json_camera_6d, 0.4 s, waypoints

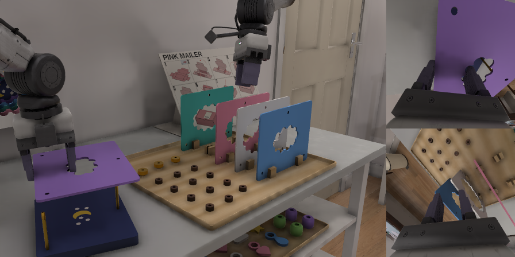R 130 -117 927, -13 99 0, -22 -3 97, 34. L -261 72 702, 4 95 31, 92 -16 36, 61. Base. Camera 400, 0 -96 -29
{"right": {"position": [0.130, -0.117, 0.927], "rotation": [-0.967, -0.121, -0.223, -0.221, -0.032, 0.975], "gripper": 0.034}, "left": {"position": [-0.261, 0.072, 0.702], "rotation": [-0.394, -0.273, 0.878, 0.918, -0.157, 0.363], "gripper": 0.061}, "base": [0.000, 0.000, 0.000]}

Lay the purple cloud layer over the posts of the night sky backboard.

{"right": {"position": [0.208, -0.098, 0.933], "rotation": [-0.815, 0.121, -0.567, -0.580, -0.190, 0.792], "gripper": 0.034}, "left": {"position": [-0.266, 0.093, 0.698], "rotation": [-0.386, -0.272, 0.882, 0.923, -0.118, 0.368], "gripper": 0.052}, "base": [0.000, 0.000, 0.000]}
